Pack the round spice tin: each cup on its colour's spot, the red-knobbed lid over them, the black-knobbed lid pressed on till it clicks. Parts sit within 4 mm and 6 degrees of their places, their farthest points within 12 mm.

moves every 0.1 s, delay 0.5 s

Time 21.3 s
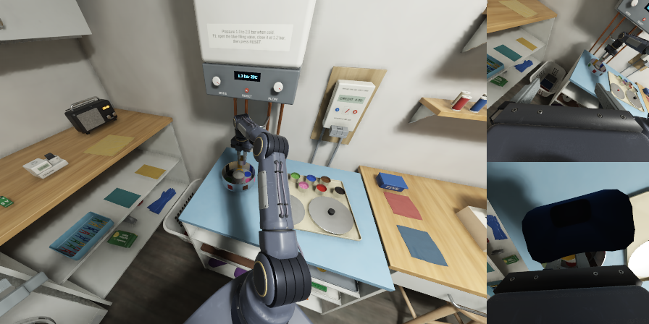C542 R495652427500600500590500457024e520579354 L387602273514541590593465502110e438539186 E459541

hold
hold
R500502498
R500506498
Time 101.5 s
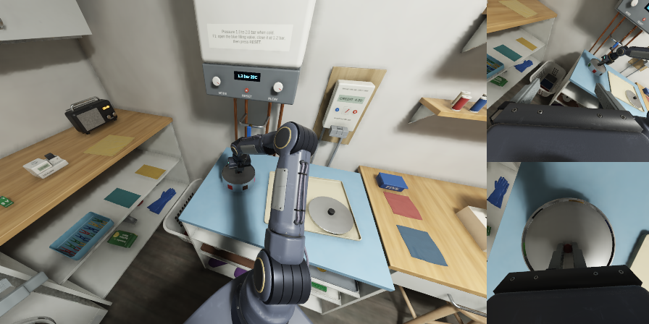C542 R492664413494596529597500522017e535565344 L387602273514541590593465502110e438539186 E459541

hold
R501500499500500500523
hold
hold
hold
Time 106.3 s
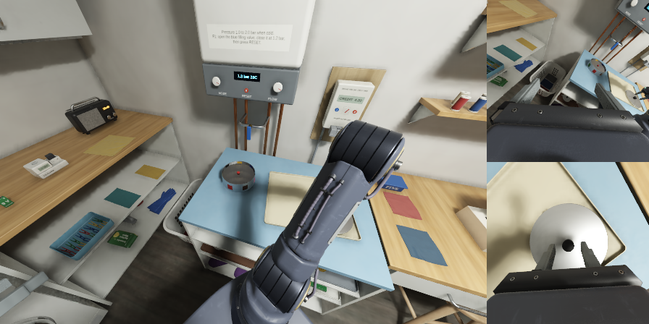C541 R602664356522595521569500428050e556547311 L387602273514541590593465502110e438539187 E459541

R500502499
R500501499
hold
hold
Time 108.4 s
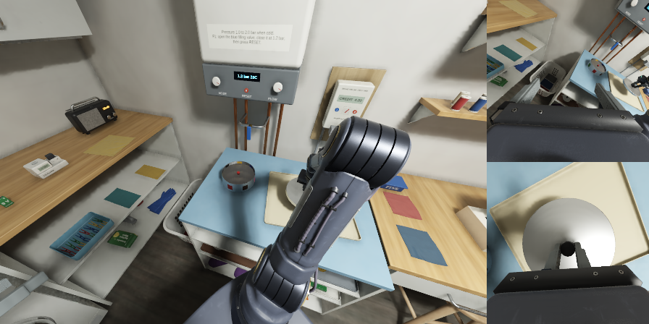C541 R569650373515595526587500452027e546541303 L387602273514541590594465502110e438539186 E459541

R450499525500487500500
R452499525500487500500
R452498525501487501500
R452499524501487500500
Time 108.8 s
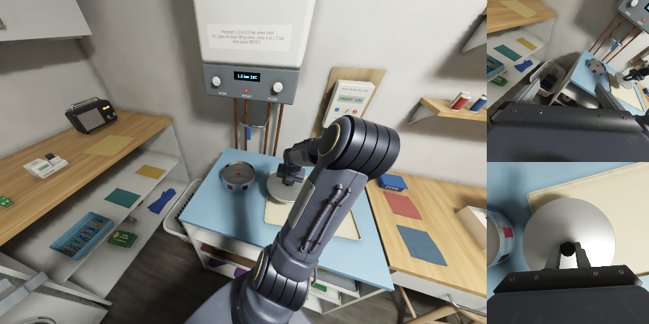C541 R548651384510595529596499470027e547543310 L387602273514541590593465502110e438539186 E459541

R452500524500487500500
R453502524500487501500
R455504523500487501500
R464505518501489500500
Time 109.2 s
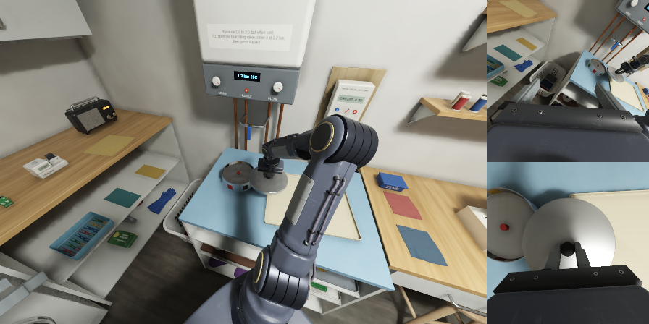C541 R526650396503595530600500490027e547549321 L387602273514541590593465502110e438539186 E459541

R473505513501492500500
R482504508501495500500
R487503506500496500500e498510510
R493502503
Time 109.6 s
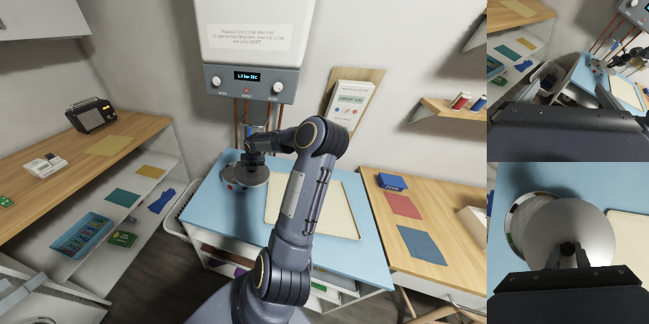C542 R504651407497595530599500510027e541556334 L387602273514541590593465502110e438539186 E459541

R498501501
hold
R500498499
hold
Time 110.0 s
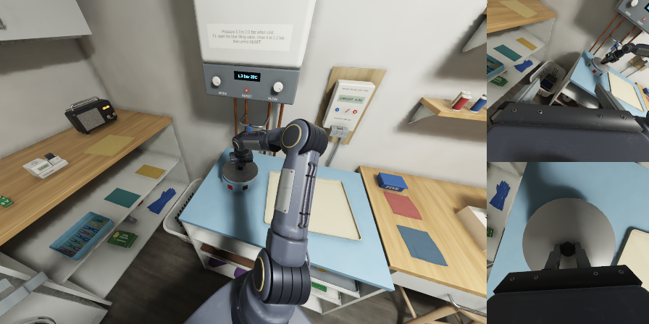C542 R493654412494595530598500522027e538561340 L387602273514541590593465502110e438539186 E459541

hold
hold
hold
hold
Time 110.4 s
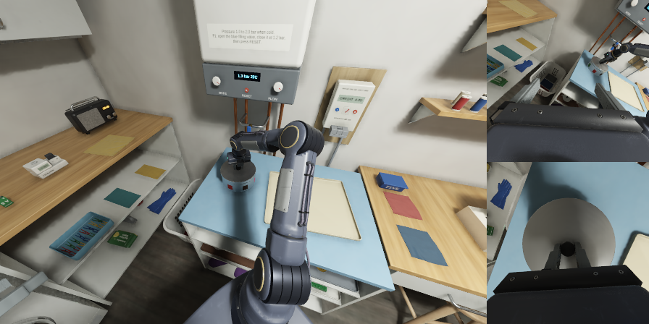C542 R492655413493595529597500523027e538562341 L387602273514541590593465502110e438539186 E459541

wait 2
R502502499
R502505500
R502507500
R501508499
R500507499
R500504499
R501502499
hold
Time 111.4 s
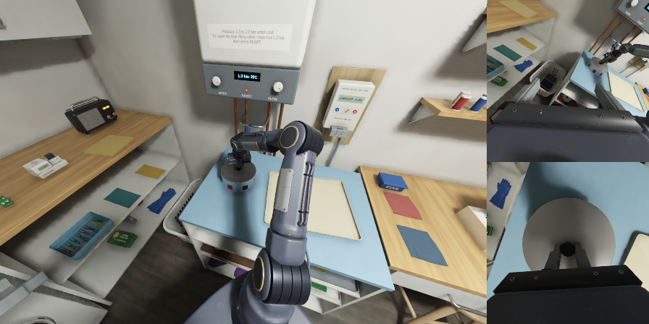C542 R492657413493595529597500523027e538563342 L387602273514541590593465502110e438539186 E459541

hold
R501503499
R501505499
R501507499
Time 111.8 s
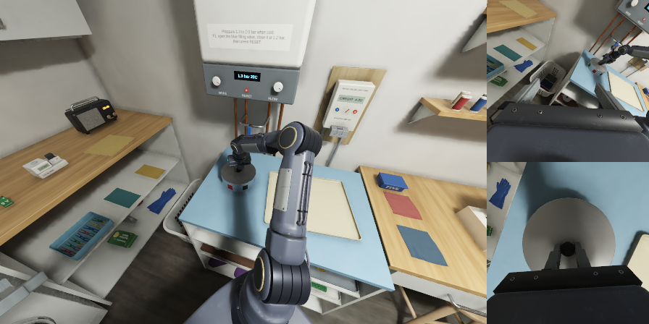C541 R492659413493595529597500523027e538564342 L387602273514541590593465502110e438539186 E459541

R501510499
R501512499
R501515499
R501517499
R501518499
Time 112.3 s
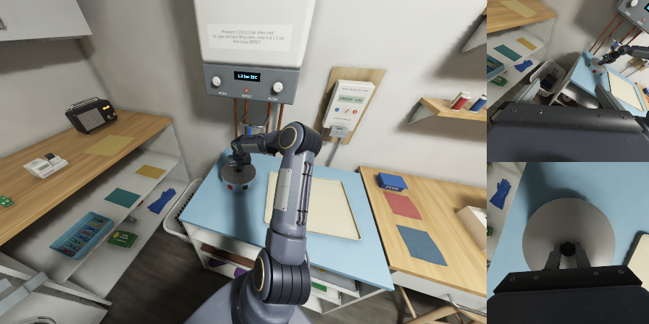C541 R492659414493595530597500523027e538564343 L387602274514541590593465502110e438539187 E459541

R501518499
hold
hold
hold
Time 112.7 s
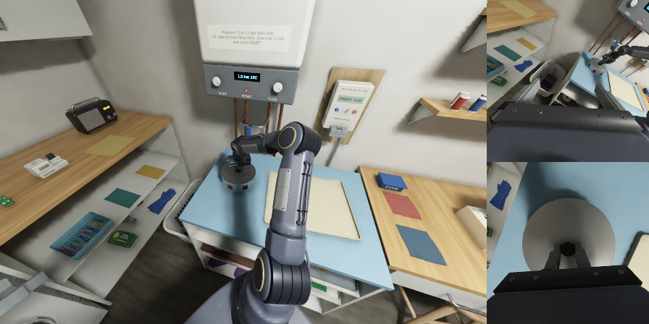C541 R492660414493595531597500523027e537564344 L387602274514541590593465502110e438539187 E459541

R501512499
R501509499
R501505499
R501501499
R501499499
R501497499
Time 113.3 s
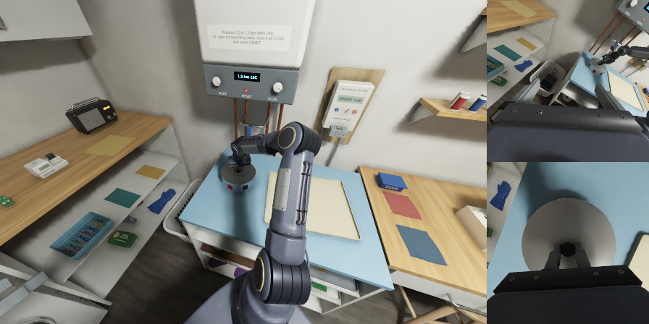C541 R492660414493595532597500523027e537564344 L387602274514541590593465502110e438539187 E459541

hold
hold
hold
R501498499500500500528
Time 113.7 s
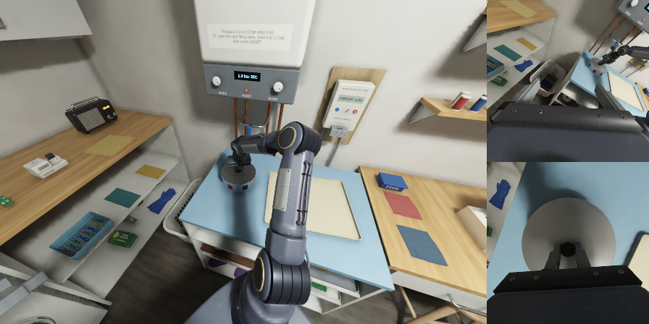C541 R492660413493595530597500523027e537564343 L387602273514541590593465502110e438539186 E459541

R501499499
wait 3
R500498499500500500515
R500494499
R500489499500500500510
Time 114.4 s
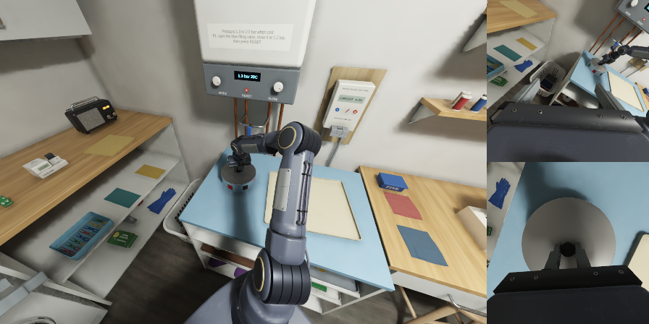C542 R492660413493595529597500523027e537564343 L387602273514541590594465502110e438539186 E459541

R500481497
R501472495500500500516
R503465487
R505462479501500500516
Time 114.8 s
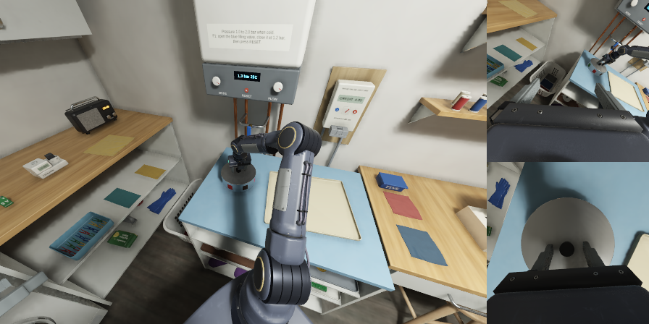C542 R493659413494595529597500522059e537563342 L387602273514541590593465502110e438539186 E459541

R506465474
R506468473500500500509
R505474476
R504481481499500500503
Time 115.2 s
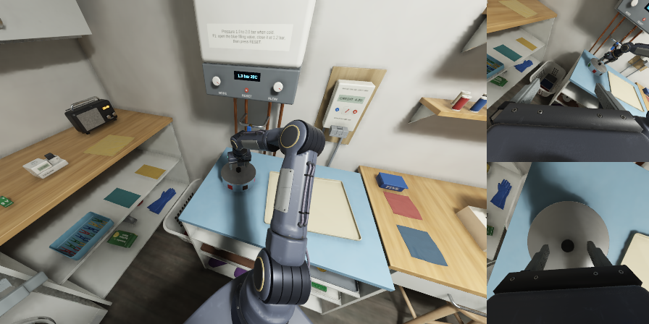C542 R493650412494595529597500522085e539558336 L387602273514541590593465502110e438539186 E459541

R503487487
R502492492
R501496496
R501498498
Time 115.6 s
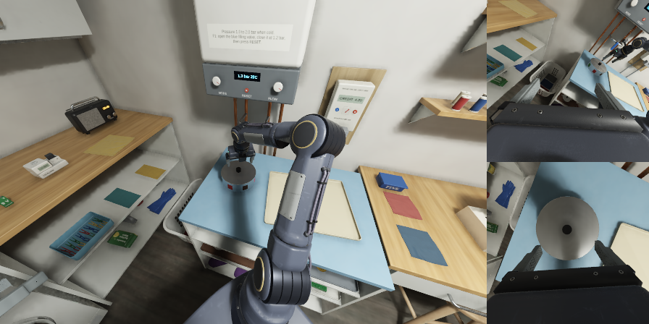C541 R495635401494595530597499522107e542549324 L387602273514541590593465502110e438539186 E459541

hold
hold
hold
hold
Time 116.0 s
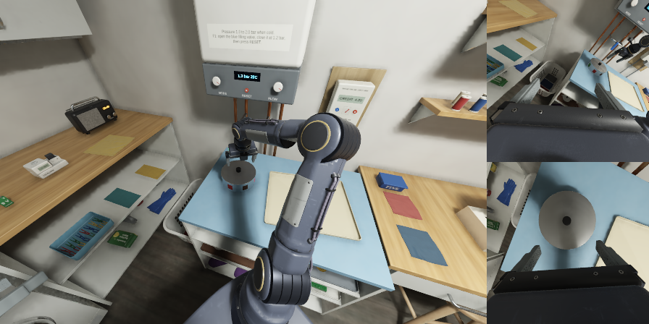C541 R496630396494595530597500523110e543546319 L387602273514541590593465502110e438539186 E459541

hold
hold
hold
hold
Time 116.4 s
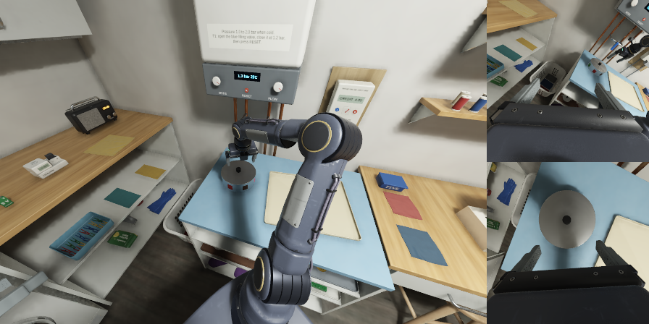C541 R496630396494595529597500523110e543546319 L387602273514541590593465502110e438539186 E459541

hold
hold
hold
hold
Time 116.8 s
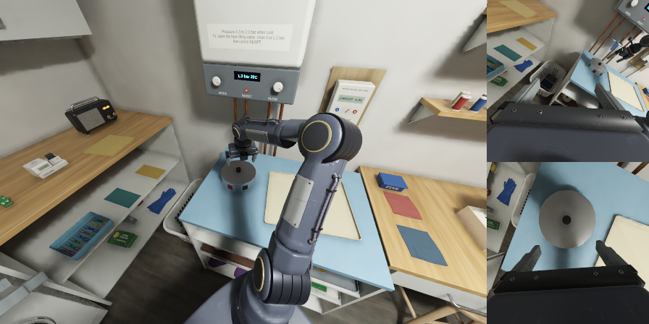C541 R496630396494595529597500523110e543546319 L387602273514541590593465502110e438539186 E459541

done
